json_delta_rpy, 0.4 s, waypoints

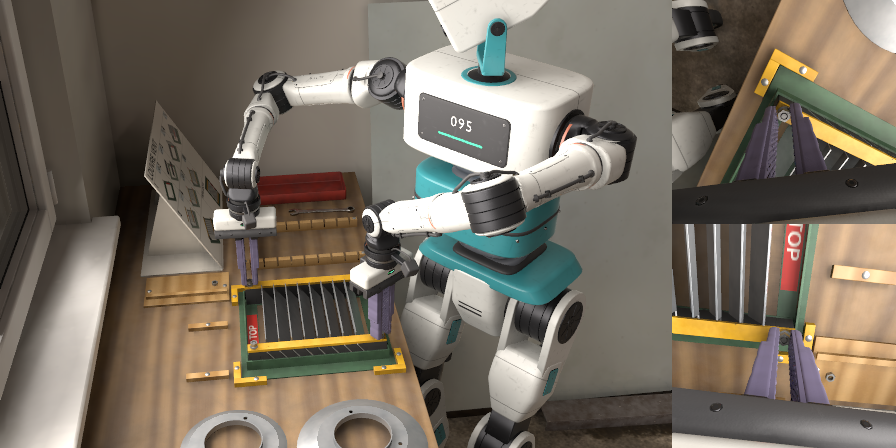R 369 -373 69, 0 0 -100, 74 -67 0, 12. L 313 -44 69, 0 0 -100, 100 -7 0, 15. Base. Camera 1353 814 1135, -62 -59 -52, -68 73 -1

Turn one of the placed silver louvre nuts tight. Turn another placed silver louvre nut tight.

{"right": {"position": {"x": -0.1, "y": 0.0, "z": 0.1}, "rotation": {"roll": 0.0, "pitch": -0.1, "yaw": 0.1}, "grip": 0.21}, "left": {"rotation": {"roll": 0.0, "pitch": 0.0, "yaw": -0.1}, "grip": 0.21}}
